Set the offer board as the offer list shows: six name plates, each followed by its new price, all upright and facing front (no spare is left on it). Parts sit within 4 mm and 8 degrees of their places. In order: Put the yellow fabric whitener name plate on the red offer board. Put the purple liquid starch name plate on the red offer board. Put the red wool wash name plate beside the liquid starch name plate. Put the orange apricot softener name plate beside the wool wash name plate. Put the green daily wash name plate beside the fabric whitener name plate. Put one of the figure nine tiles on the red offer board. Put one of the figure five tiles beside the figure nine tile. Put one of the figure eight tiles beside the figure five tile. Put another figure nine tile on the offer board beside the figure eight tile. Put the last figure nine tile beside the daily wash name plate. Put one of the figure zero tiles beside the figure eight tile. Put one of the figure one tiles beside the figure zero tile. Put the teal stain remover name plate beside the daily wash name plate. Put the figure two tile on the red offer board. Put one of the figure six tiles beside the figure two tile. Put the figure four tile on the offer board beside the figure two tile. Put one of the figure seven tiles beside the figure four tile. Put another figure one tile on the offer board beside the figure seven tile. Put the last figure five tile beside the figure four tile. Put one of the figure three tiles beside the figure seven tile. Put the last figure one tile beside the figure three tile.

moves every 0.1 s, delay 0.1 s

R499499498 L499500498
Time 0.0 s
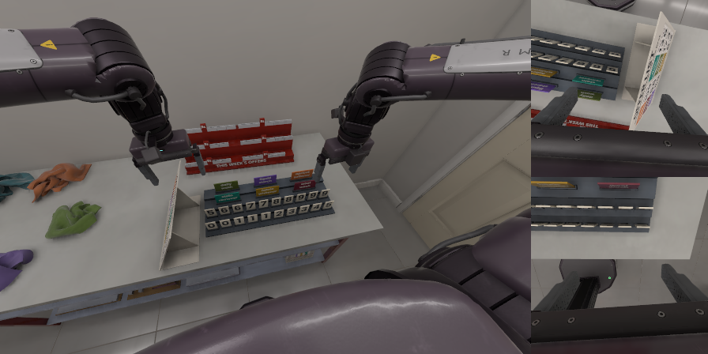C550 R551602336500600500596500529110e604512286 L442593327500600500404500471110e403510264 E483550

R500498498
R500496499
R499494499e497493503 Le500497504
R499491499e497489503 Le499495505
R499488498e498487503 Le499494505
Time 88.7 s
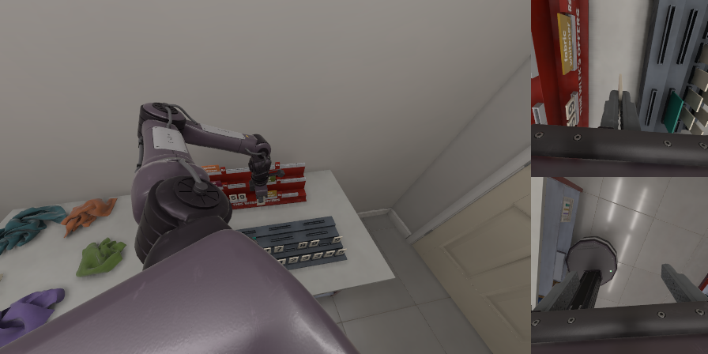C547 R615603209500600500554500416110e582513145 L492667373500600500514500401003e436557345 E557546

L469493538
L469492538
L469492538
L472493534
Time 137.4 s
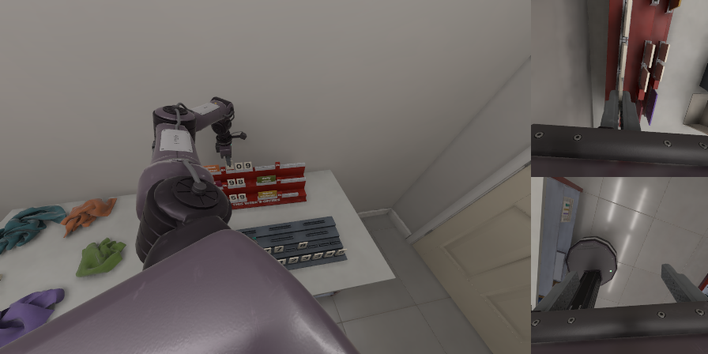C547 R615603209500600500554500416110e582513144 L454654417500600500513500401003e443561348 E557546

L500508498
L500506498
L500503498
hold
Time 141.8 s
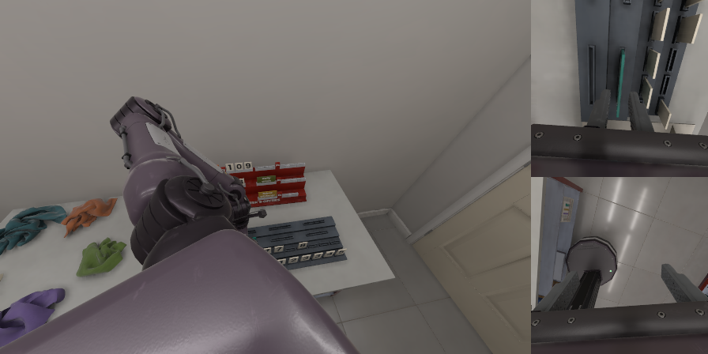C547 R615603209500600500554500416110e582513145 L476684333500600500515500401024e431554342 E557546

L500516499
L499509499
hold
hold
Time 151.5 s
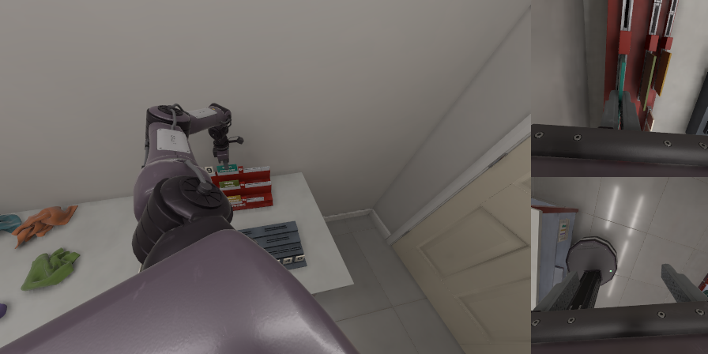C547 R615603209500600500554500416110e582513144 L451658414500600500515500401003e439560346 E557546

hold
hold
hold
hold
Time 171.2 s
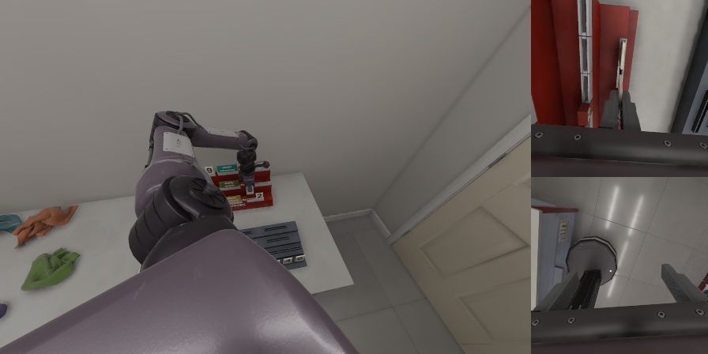C547 R615603209500600500554500416110e582513144 L480676393500600500514500401003e441563347 E557546

L500518498
L501518499
L500514499
L499511498
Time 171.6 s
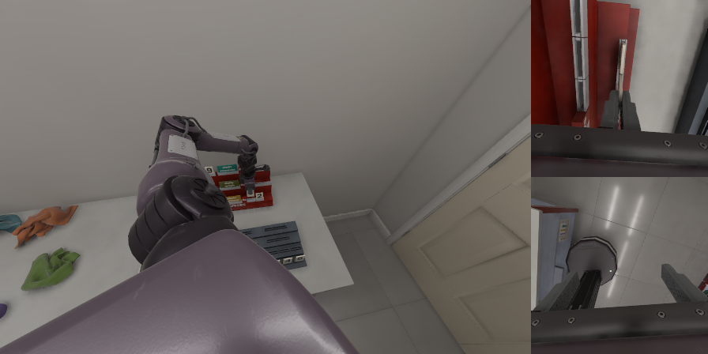C547 R615603209500600500554500416110e582513144 L480682393500600500514500401003e443567347 E557546

L499509498
L499509499
L500509499
L500508498
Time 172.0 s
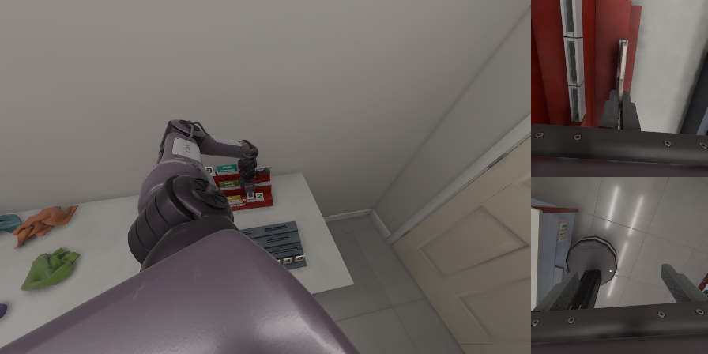C547 R615603209500600500554500416110e582513144 L480688393500600500514500401003e445570347 E557546

L499506499
hold
hold
L500499499
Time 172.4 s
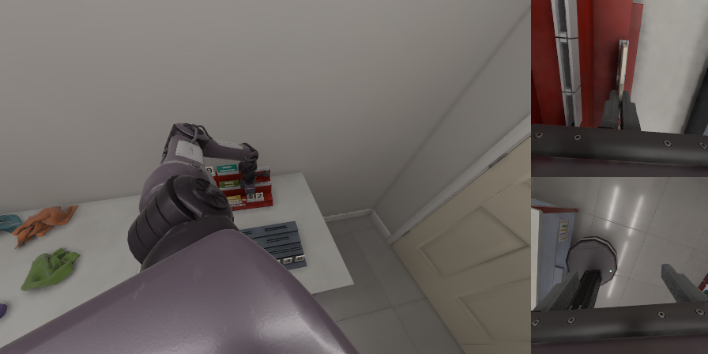C547 R615603209500600500554500416110e582513144 L480691393500600500514500401003e447572347 E557546

hold
L500499499500500500521
hold
hold
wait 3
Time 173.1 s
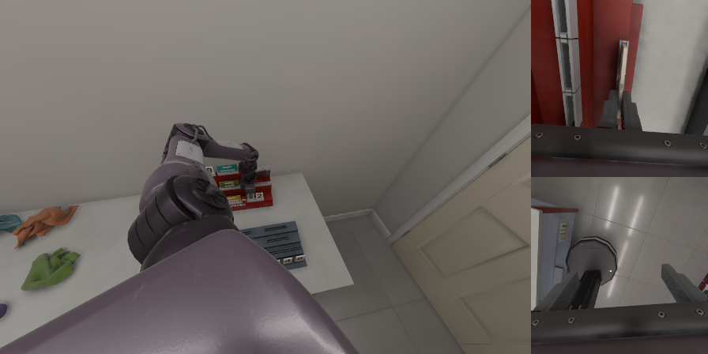C547 R615603209500600500554500416110e582513144 L480691393500600500514500401012e447572347 E557546

L500498498
L500490498
L500481498
L503475491
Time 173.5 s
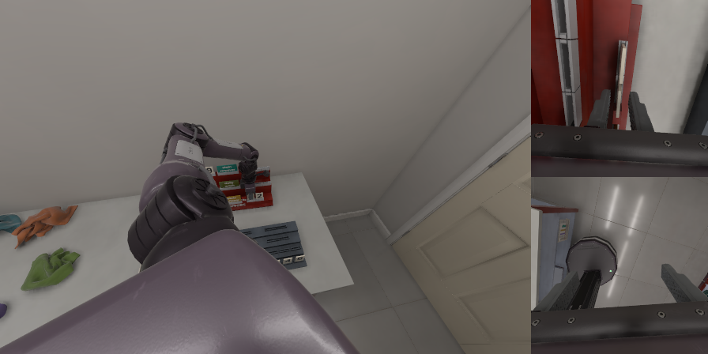C547 R615603209500600500554500416110e582513144 L480689393500600500514500401024e446571347 E557546

L508474482
L515483469
L523495458500499499500
L525501452
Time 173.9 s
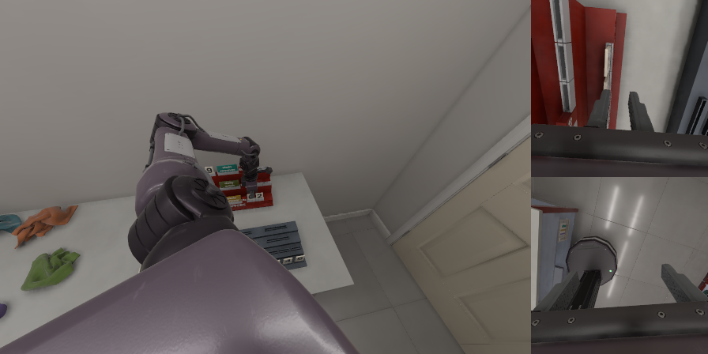C547 R615603209500600500554500416110e582513144 L483680388500600500514500401024e440564346 E557546

L525503452
L525503453
L525504452
L525504451
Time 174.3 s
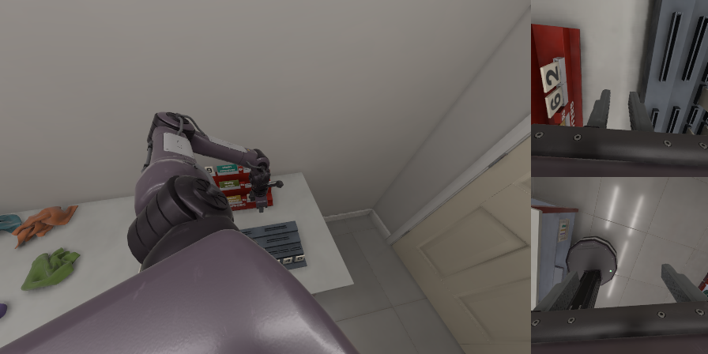C547 R615603209500600500554500416110e582513145 L495681365501600500515500401024e440564346 E557546

L525503452500499500500e515513504
L525503453
L526503453
L524504452
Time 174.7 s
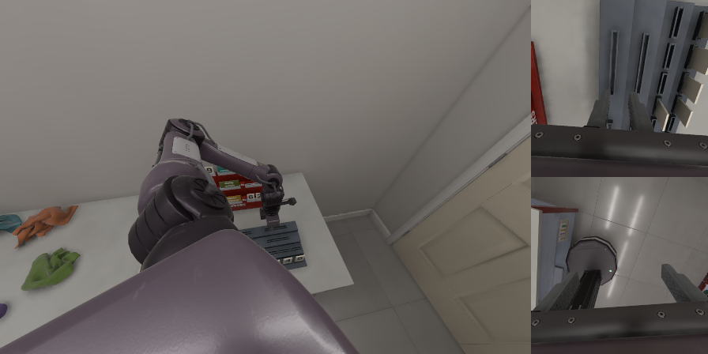C547 R615603209500600500554500416110e582513145 L507683344501600501516500401024e445570348 E557546

L524504453
L521503458
L519503464
L514505473500499500500
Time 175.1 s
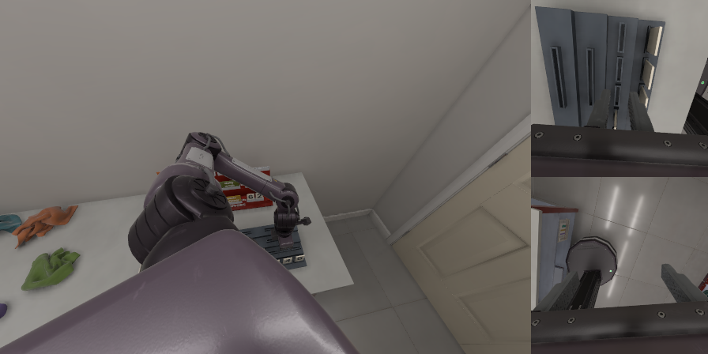C547 R615603209500600500554500416110e582513145 L516685326500600500516500401024e455580348 E557546

L509506481
L504507489
L501506496
L500503499
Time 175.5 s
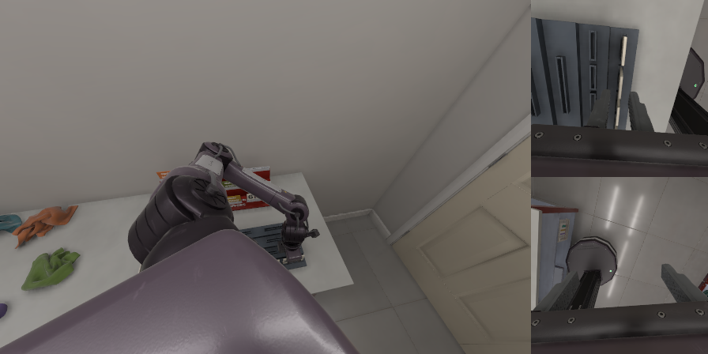C547 R615603209500600500554500416110e582513145 L522687315500600500517500401024e461586346 E557546

L499501499
hold
hold
hold
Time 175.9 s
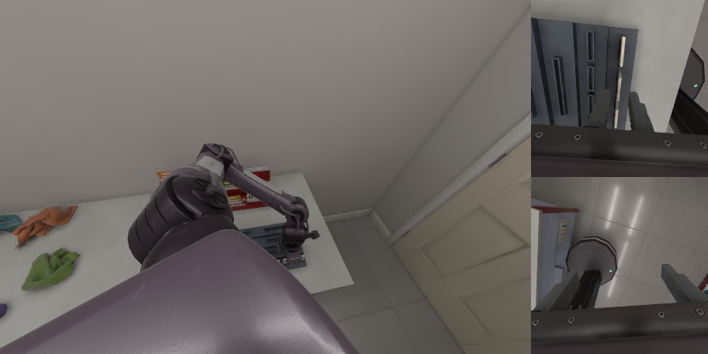C547 R615603209500600500554500416110e582513145 L522688315500600500517500401024e461587346 E557546

hold
L499500501
hold
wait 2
L499512499
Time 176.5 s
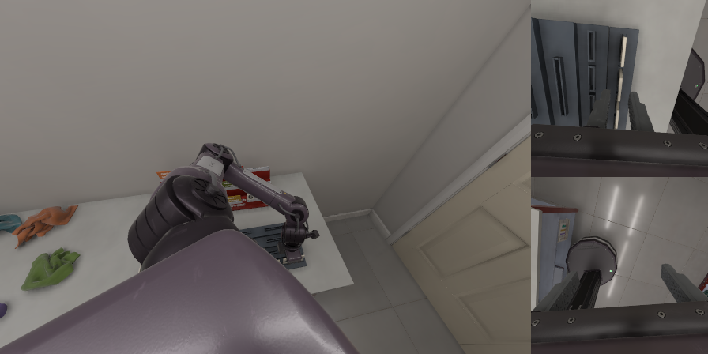C547 R615603209500600500554500416110e582513145 L522689315500600500517500401024e461587346 E557546

L499523499
L499523500
L500517500
L499509499
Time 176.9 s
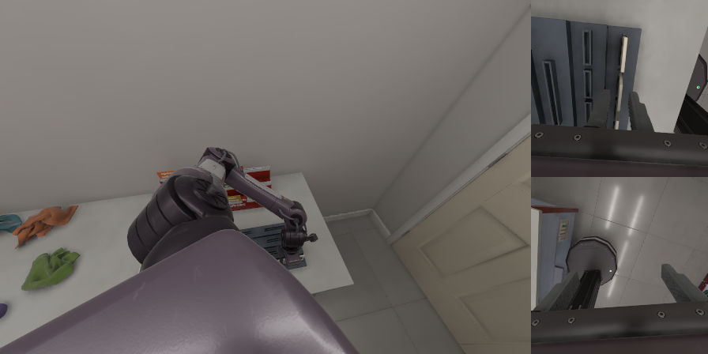C547 R615603209500600500554500416110e582513145 L522695315500600500517500401024e463590345 E557546

hold
hold
L499499500500500500476
hold
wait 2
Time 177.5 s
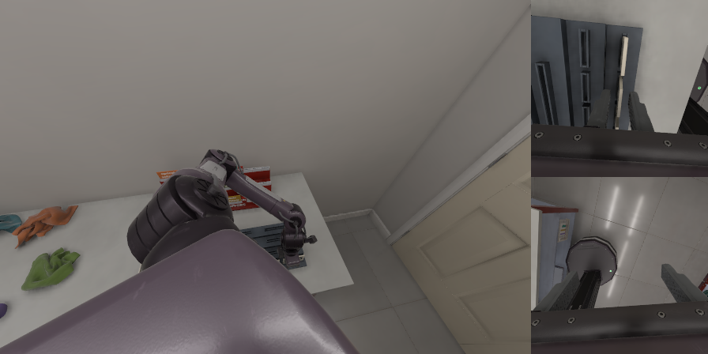C547 R615603209500600500554500416110e582513145 L522699315500600500517500401024e463591344 E557546

hold
hold
hold
hold
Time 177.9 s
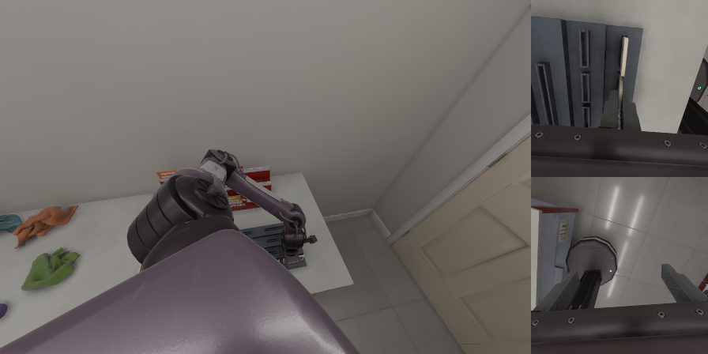C547 R615603209500600500554500416110e582513145 L522699315500600500517500401003e463591344 E557546

L499498500
L499491500
L499483501
L497476508
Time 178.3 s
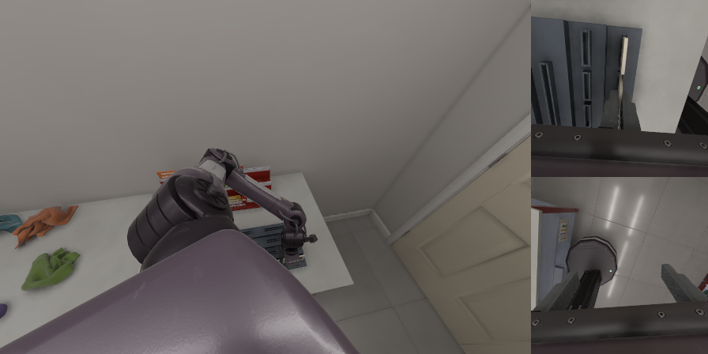C547 R615603209500600500554500416110e582513145 L522696315500600500517500401003e463590344 E557546

L494472518
L492476532
L489482544
L488485549500501500500
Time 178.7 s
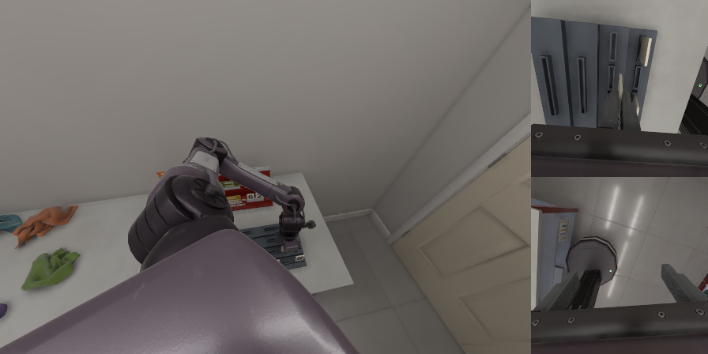C547 R615603209500600500554500416110e582513145 L520685326500600500517500401003e458583347 E557546

L487486549
L488485549
L488485548
L488485548
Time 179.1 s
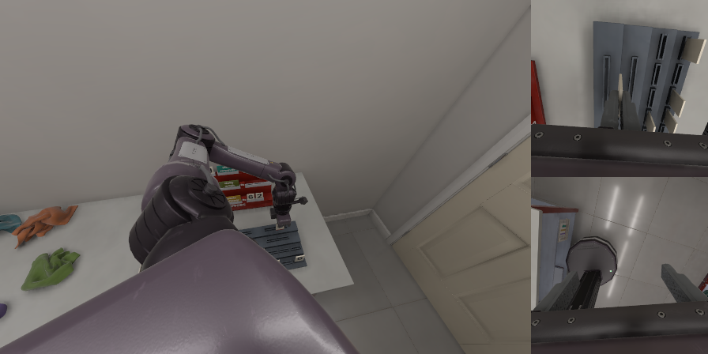C547 R615603209500600500554500416110e582513144 L515679348500600500516500401003e450573348 E557546

L488485549
L488485549
L487485548500501500500
L488484548
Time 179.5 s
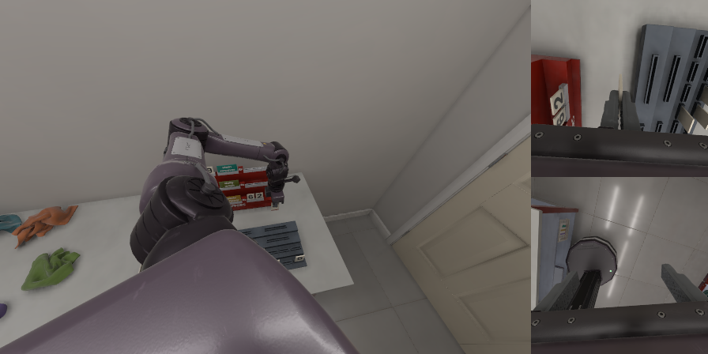C547 R615603209500600500554500416110e582513144 L511673368500600500516500401003e448569349 E557546

L488484548
L488485547
L489485546
L490486542
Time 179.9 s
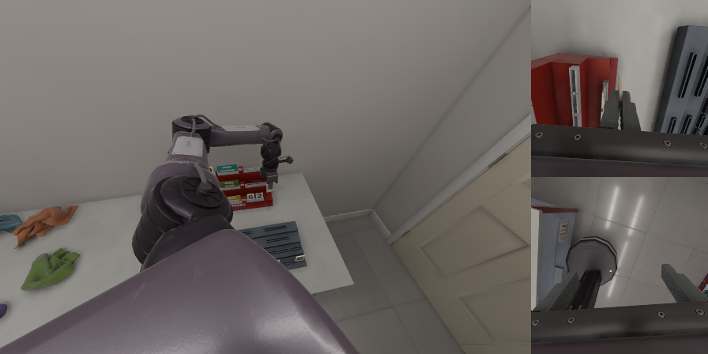C547 R615603209500600500554500416110e582513144 L505666392501600499515499401003e450568349 E557546

L491489536501501500500
L493495528
L494500519
L496503509
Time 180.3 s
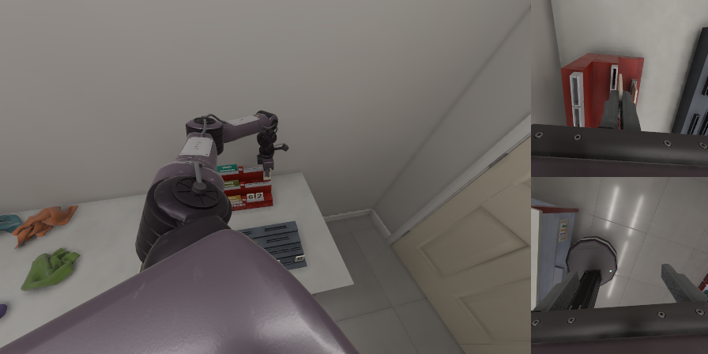C547 R615603209500600500554500416110e582513144 L501663407501600500514500401003e458570351 E557546

L498504503
L500503499
hold
L499499498
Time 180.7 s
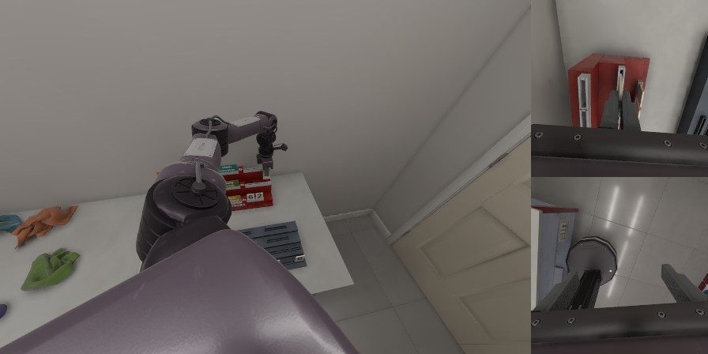C547 R615603209500600500554500416110e582513144 L501665409501600500514500401003e462571351 E557546

hold
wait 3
L500498497
hold
hold
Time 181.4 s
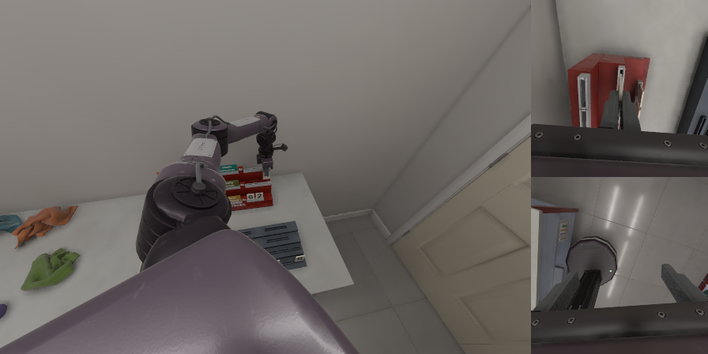C547 R615603209500600500554500416110e582513144 L501665409501600500514500401003e461571351 E557546

hold
L500506497
L500512497
L500513498
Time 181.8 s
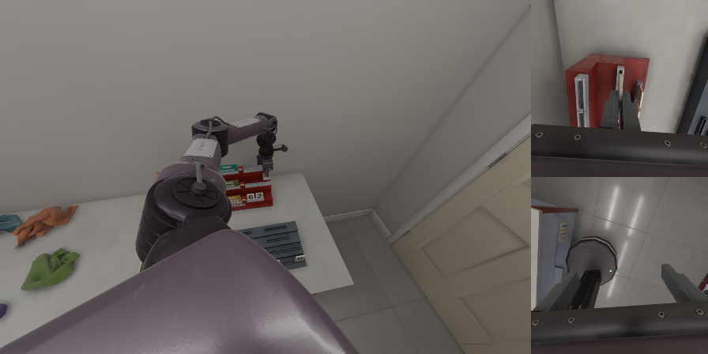C547 R615603209500600500554500416110e582513144 L501667409500600500514500401003e462571351 E557546

L500510498
L500510498
L499509498
L499508498
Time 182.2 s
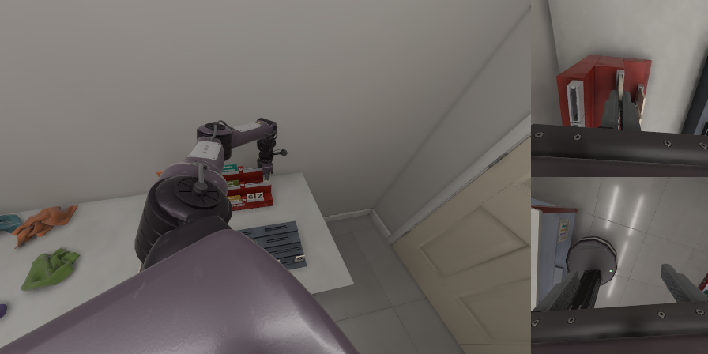C547 R615603209500600500554500416110e582513144 L501672409501600500514500401003e464574351 E557546

L500506498
L500503498
hold
hold
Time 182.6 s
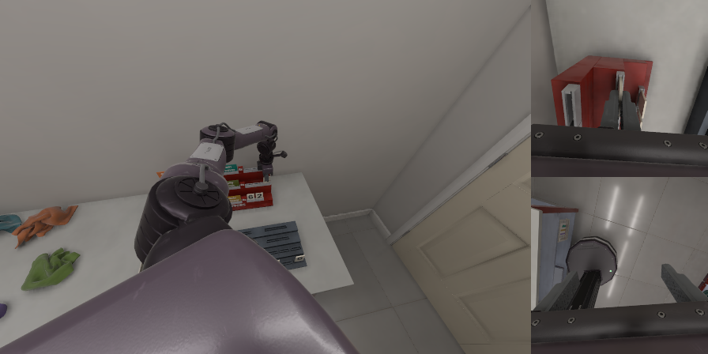C547 R615603209500600500554500416110e582513144 L501674409500600500514500401003e465575351 E557546

hold
L499500498500500500521
hold
hold
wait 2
